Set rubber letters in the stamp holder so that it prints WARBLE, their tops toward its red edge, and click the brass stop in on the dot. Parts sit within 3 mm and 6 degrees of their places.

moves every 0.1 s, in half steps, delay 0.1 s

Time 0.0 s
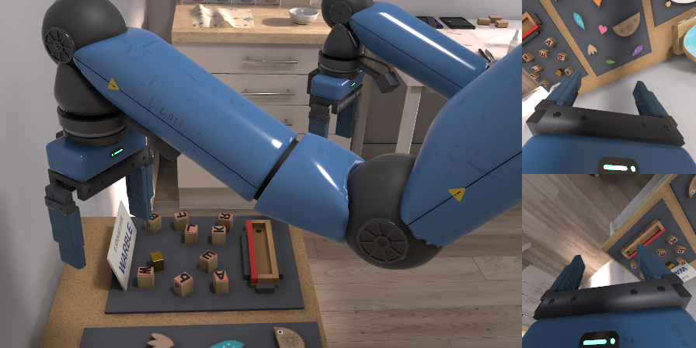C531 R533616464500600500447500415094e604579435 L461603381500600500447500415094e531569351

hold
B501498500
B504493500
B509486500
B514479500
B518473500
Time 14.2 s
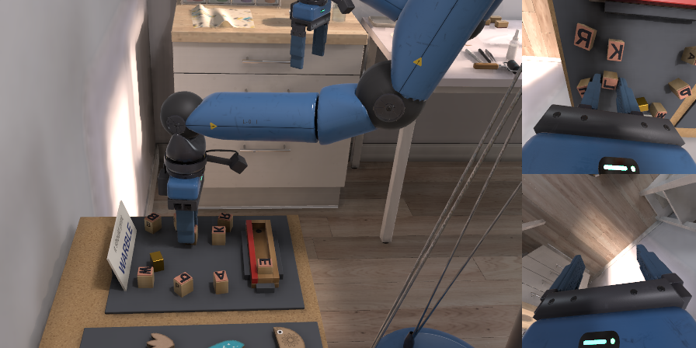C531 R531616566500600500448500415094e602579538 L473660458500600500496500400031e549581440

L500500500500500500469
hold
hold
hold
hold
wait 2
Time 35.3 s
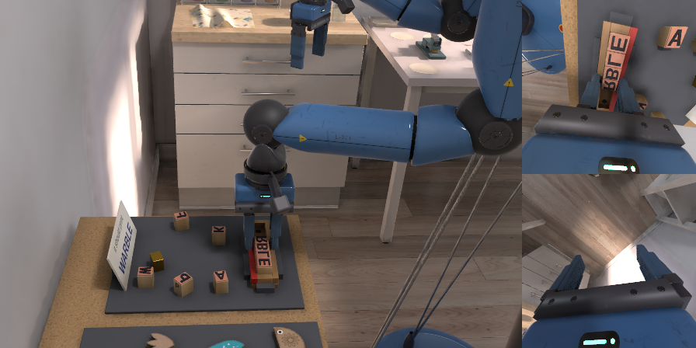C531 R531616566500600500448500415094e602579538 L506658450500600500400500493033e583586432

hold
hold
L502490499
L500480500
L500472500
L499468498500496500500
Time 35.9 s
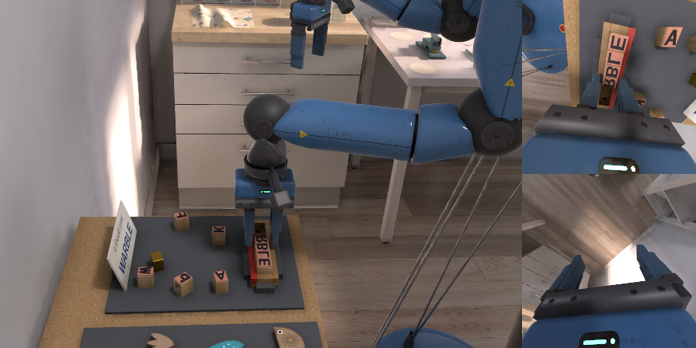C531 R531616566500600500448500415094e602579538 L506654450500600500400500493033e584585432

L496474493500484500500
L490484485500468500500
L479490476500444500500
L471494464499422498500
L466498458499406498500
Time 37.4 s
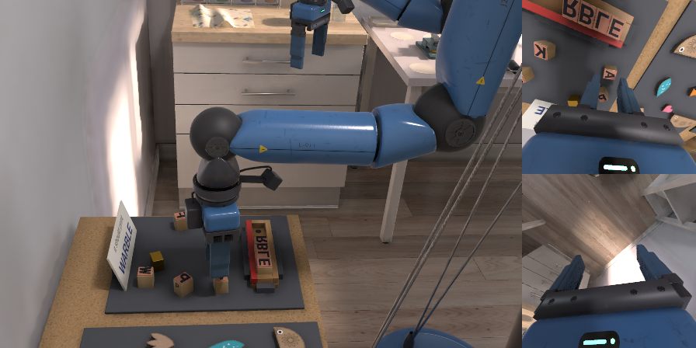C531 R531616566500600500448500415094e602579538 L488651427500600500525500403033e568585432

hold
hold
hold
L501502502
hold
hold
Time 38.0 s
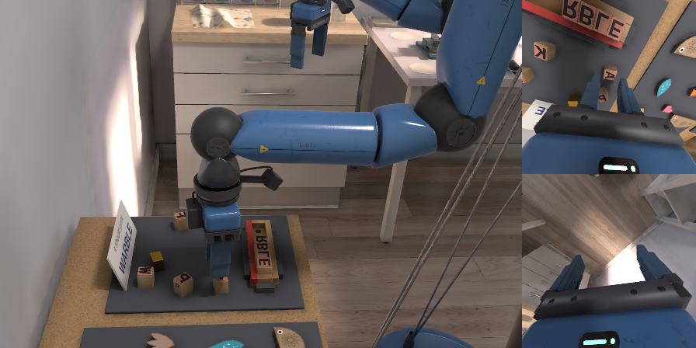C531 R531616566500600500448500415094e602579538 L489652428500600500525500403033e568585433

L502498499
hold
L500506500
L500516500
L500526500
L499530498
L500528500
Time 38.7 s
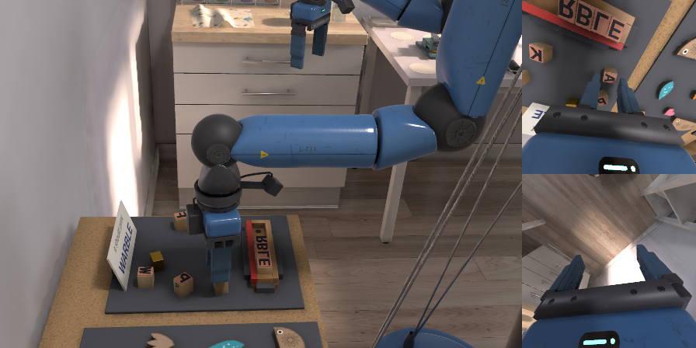C531 R531616566500600500448500415094e602579538 L489656427500600500525500403033e567585432

L500522500
L500512500
hold
hold
L500500500500500500467
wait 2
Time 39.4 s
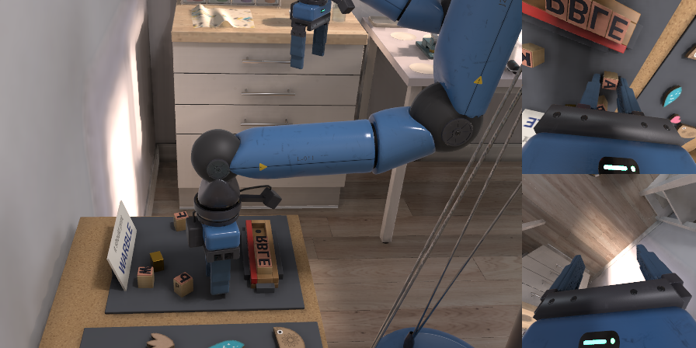C531 R531616566500600500448500415094e602579538 L488660427500600500525500403033e567585432

hold
hold
hold
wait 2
L502488499
L502474499
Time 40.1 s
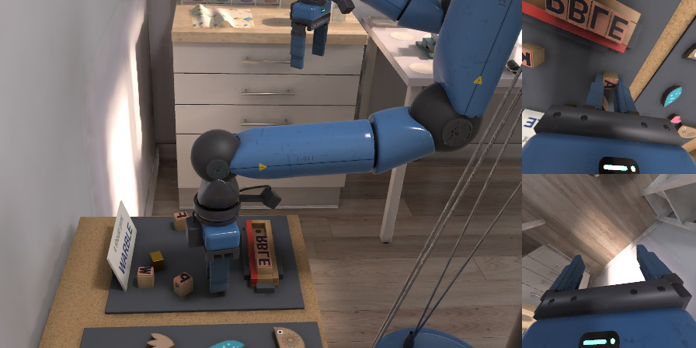C531 R531616566500600500448500415094e602579538 L488660427500600500525500403023e567585432

L500460500
L501454502499502498500
L506460510499516498500
L511472519500534500500
L519484531500556500500
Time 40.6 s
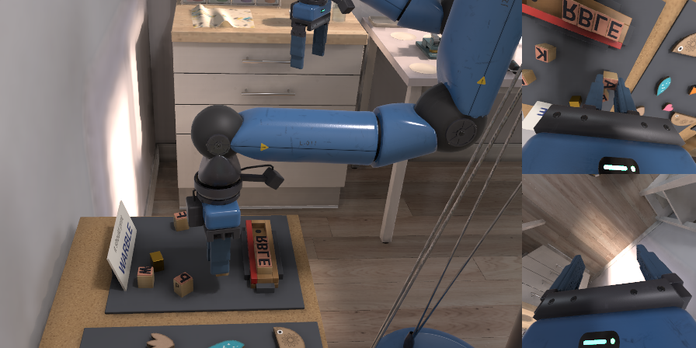C531 R531616566500600500448500415094e602579538 L489649429500600500516500401023e570585433

L528490544500578500500
L533496553500592500500
L533498556502600499500
L534500558502602499500
L536500556503600500500
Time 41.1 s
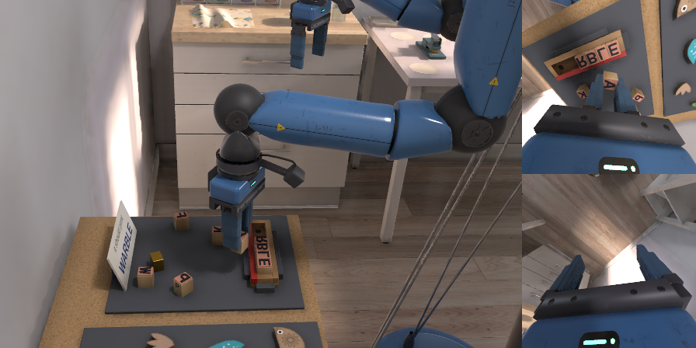C531 R531616566500600500448500415094e602579538 L497647442500600500439500421023e577586433

L533502553501596502500
L531502547500588500500
L523504536502566499500
L515506524502542499500
L508506512500520500500
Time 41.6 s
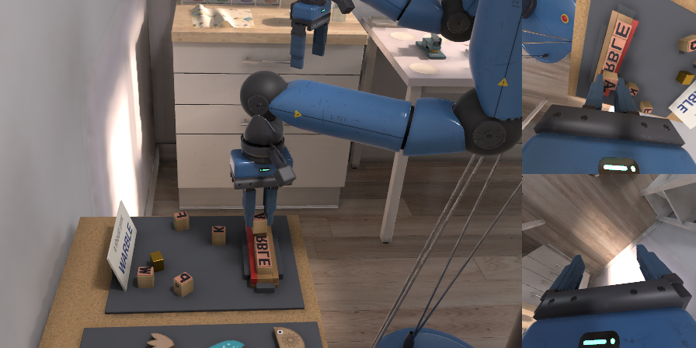C531 R531616566500600500448500415094e602579538 L505648455500600500401500487023e582586432

L501502504500506500500
hold
hold
L500512497
L500526497
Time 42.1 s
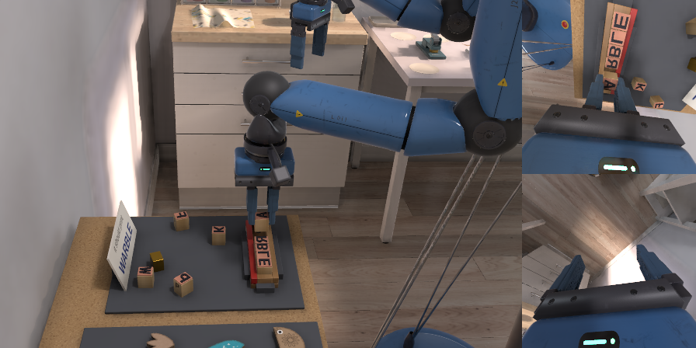C531 R531616566500600500448500415094e602579538 L506649456500600500400500492023e582586432

L500528497
L500522500
L500520500
L502518499
L500512497
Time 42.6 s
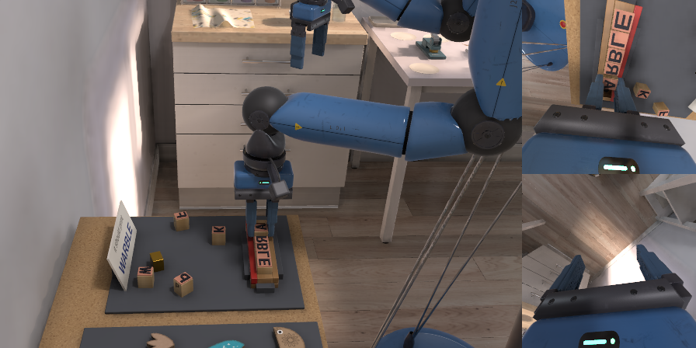C531 R531616566500600500448500415094e602579538 L506656455500600500400500492023e581586432

L500508494
hold
hold
hold
L502502499500500500510
hold
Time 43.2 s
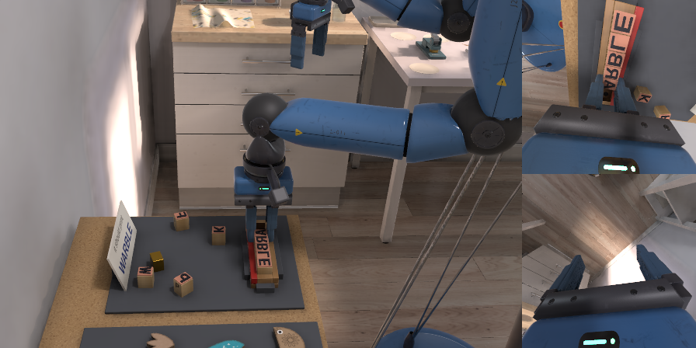C531 R531616566500600500448500415094e602579538 L506657455500600500400500492023e581586432

hold
hold
hold
hold
L498490501
L500480500
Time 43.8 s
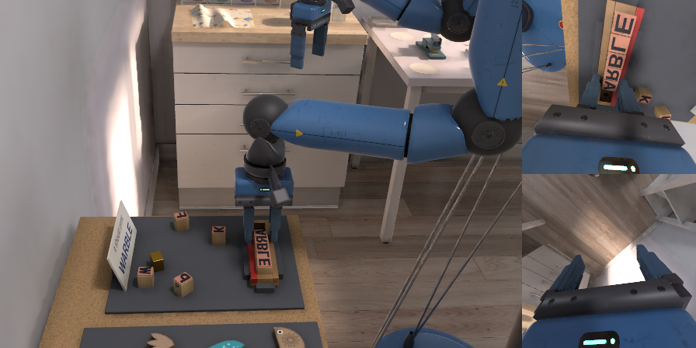C531 R531616566500600500448500415094e602579538 L506658455500600500400500492033e581586432

L500472500
L499468498
L489474494
L477484486
L456490474
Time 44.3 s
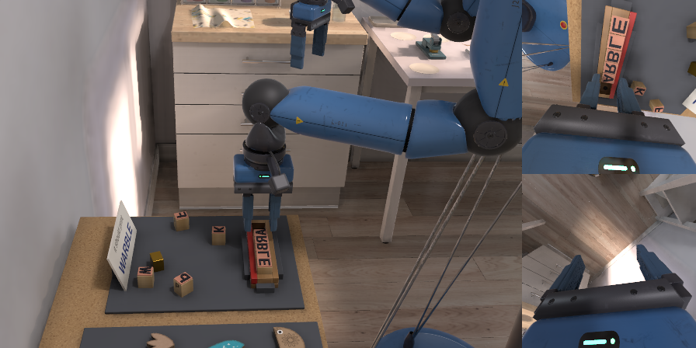C531 R531616566500600500448500415094e602579538 L504650454500600500400500492033e580586432

L438494466
L429498461
L425500457
L424498455
L424498455500502500500
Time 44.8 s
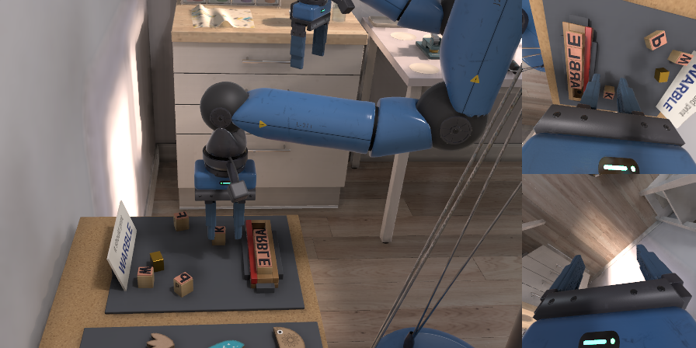C531 R531616566500600500448500415094e602579538 L486650443500600500400500492033e563585434

L424498455
L424498455
L429500458
L436504463
L452508473
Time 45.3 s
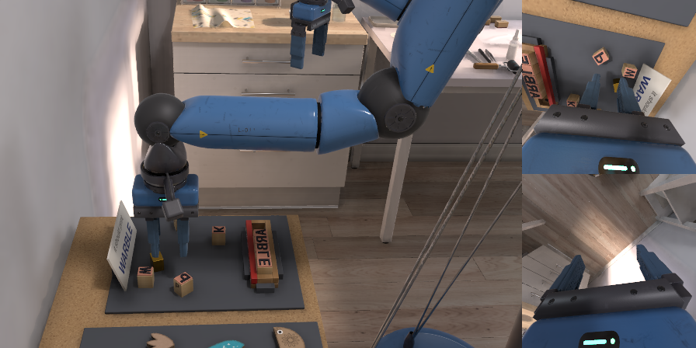C531 R531616566500600500448500415094e602579538 L465650431501600501400501493033e543579432

L469508482
L485504492
hold
hold
L503510500
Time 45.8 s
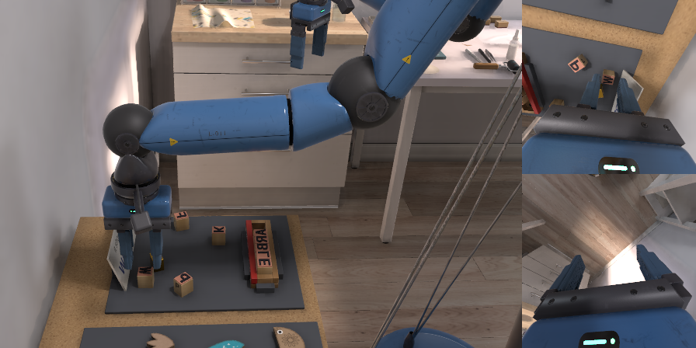C531 R531616566500600500448500415094e602579538 L459651428500600501400500493033e538577431

L502522499500502500500
L500530500
L500532500
L500524500
L500514500
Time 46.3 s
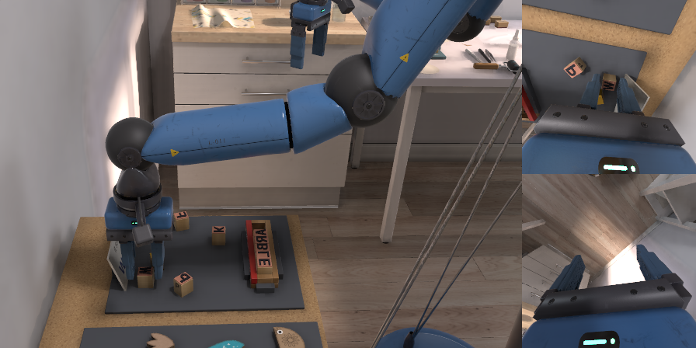C531 R531616566500600500448500415094e602579538 L460658428500600501400501494033e536576431

L500508500
hold
hold
L500498500500500500467
hold
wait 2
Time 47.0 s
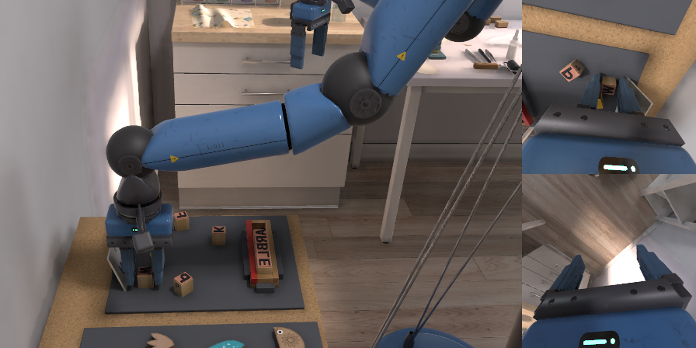C531 R531616566500600500448500415094e602579538 L460660428500600500400500494033e535576431

hold
hold
hold
hold
L503488500
L503474500
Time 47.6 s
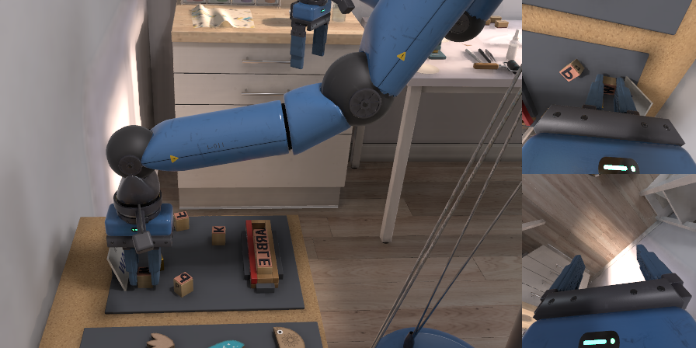C531 R531616566500600500448500415094e602579538 L460659428500600500400500494023e536576431

L500460500
L500454500500498500500
L508462506500486500500
L516474512500468500500
L527482519500446500500
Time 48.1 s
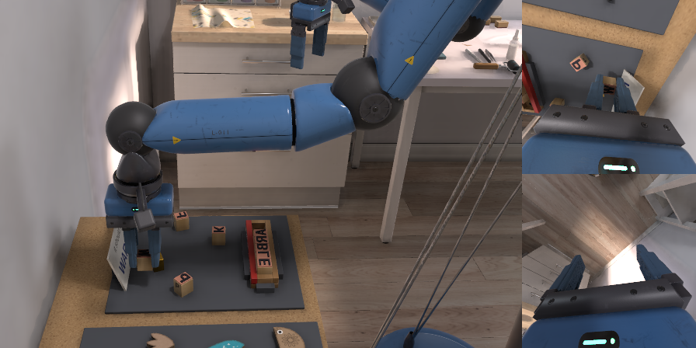C531 R531616566500600500448500415094e602579538 L461649429500600500401500486023e541578432

L538490525500426500500
L546496531500412500500
L549498534500406500500
L549500534502404499500
L549500534502402499500
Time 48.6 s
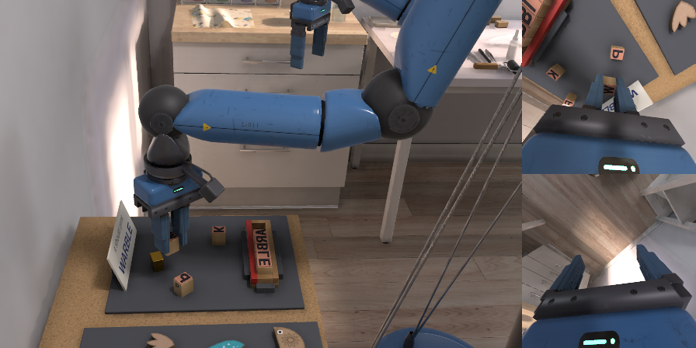C531 R531616566500600500448500415094e602579538 L472647437499600500439499421023e554583434

L549500534500402500500
L549500534500402500500
L549500534502402499500
L549500534502402499500
L549500534500402500500
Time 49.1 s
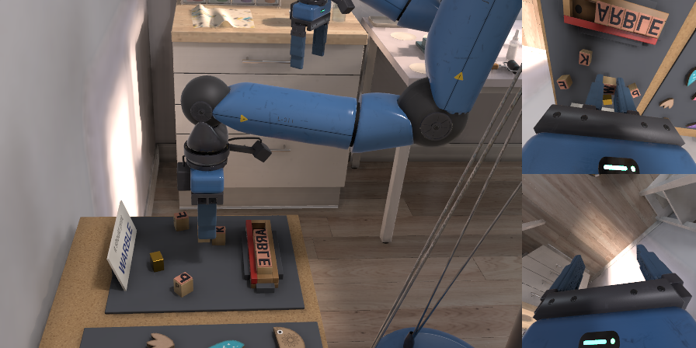C531 R531616566500600500448500415094e602579538 L486647447500600500528500404023e566585435

L549500534500402500500
L549500534500402500500
L547500533502402499500
L546502531502408499500
L542504530500418500500
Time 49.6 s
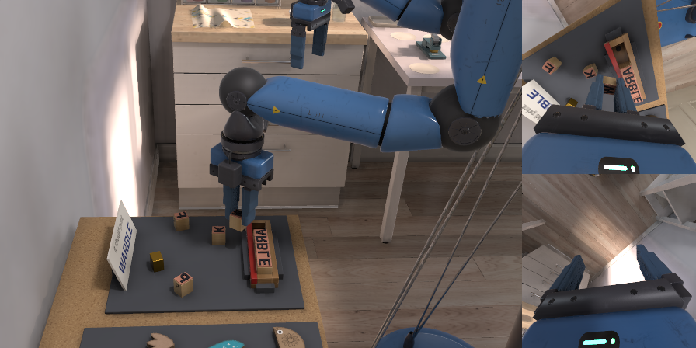C531 R531616566500600500448500415094e602579538 L499647456500600500594500466023e576586433

L531504521500438500500
L520506514500458500500
L509504508500478500500
hold
L500500500
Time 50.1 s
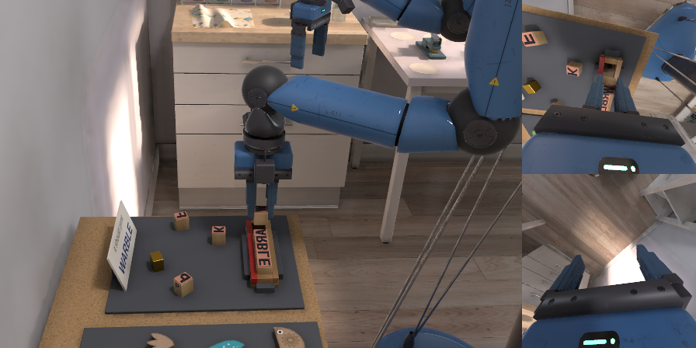C531 R531616566500600500448500415094e602579538 L505649461500600499600500508023e580586432

hold
L500502500
L500512497
L500524497
L500526500
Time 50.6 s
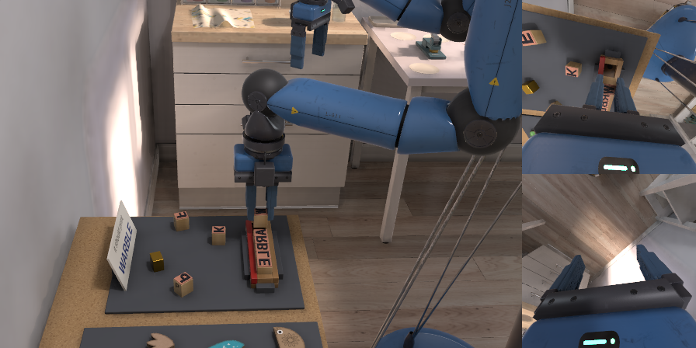C531 R531616566500600500448500415094e602579538 L505652460500600499600500508023e579586432

L500522500
L502520499
L500518497
L500514497
L500508497
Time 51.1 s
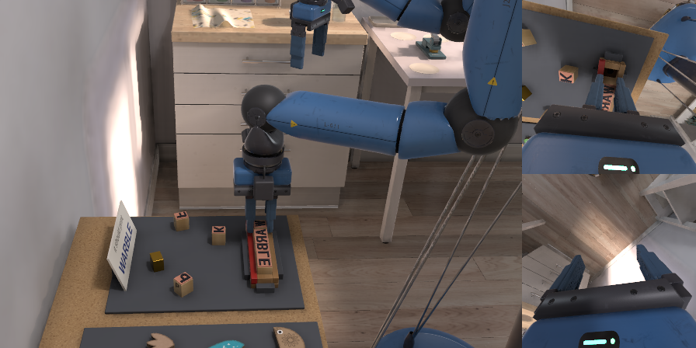C531 R531616566500600500448500415094e602579538 L505657460500600499600500508023e579586432

L500504497
hold
hold
L502502499500500500510
hold
hold
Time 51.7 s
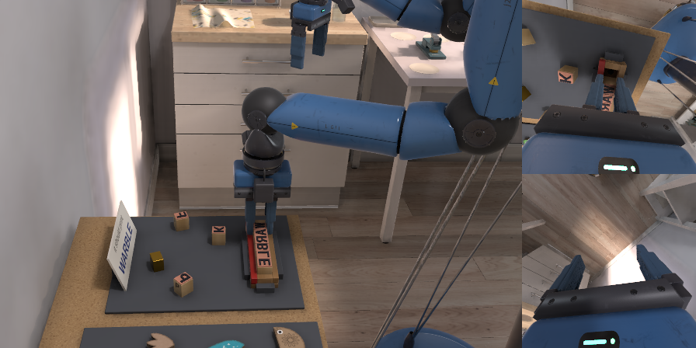C531 R531616566500600500448500415094e602579538 L505657460500600500600500508023e579586432

hold
hold
hold
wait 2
L500490500
L500482500
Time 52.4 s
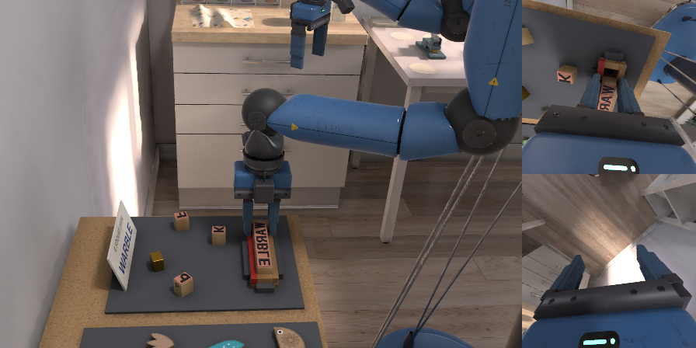C531 R531616566500600500448500415094e602579538 L505657460500600500600500508033e579586432

L500474500
L499468498500502500500
L488474492500510500500
L473482487500522500500
L450488480500540500500
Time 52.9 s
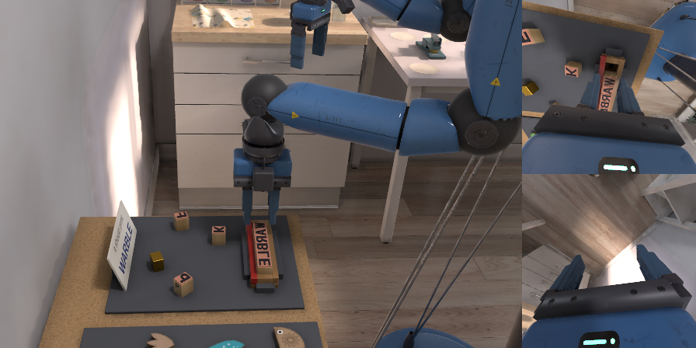C531 R531616566500600500448500415094e602579538 L503651459500600500600500502033e578586433

L434494470500556500500
L422498465500566500500
L417500463500572500500
L416500462500574500500
L418498460500572500500
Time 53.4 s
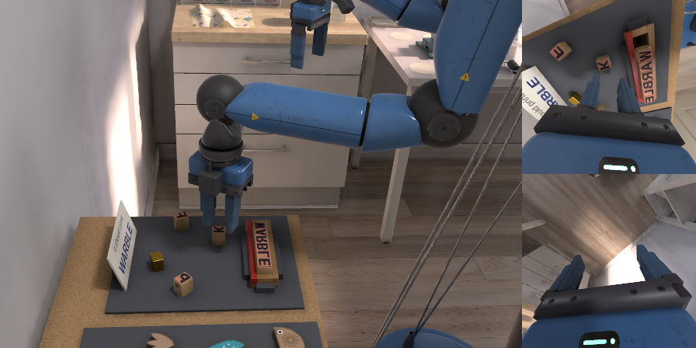C531 R531616566500600500448500415094e602579538 L484650450500600500584500446033e560584436

L420500463498568501500
L429504467498562501500
L446506475500548500500
L466508485500530500500
L485506492498514501500
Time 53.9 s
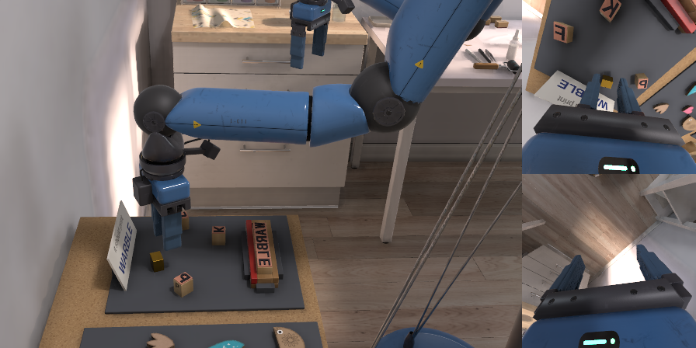C531 R531616566500600500448500415094e602579538 L465651441501600500543500410033e543579435

hold
hold
hold
L500510500
L500522500
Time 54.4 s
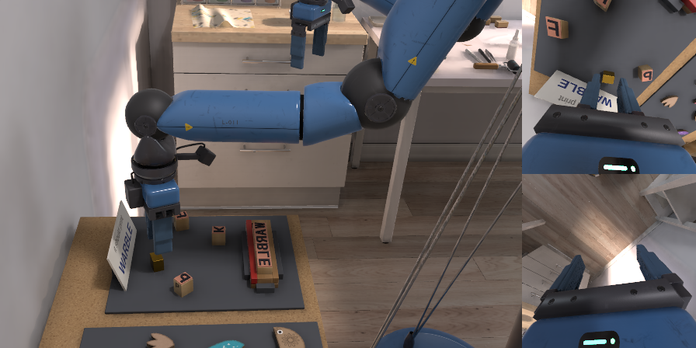C531 R531616566500600500448500415094e602579538 L464652440500600500540500408033e542579435

L500530500
L500530500
L500524500
L500516500
L500508500
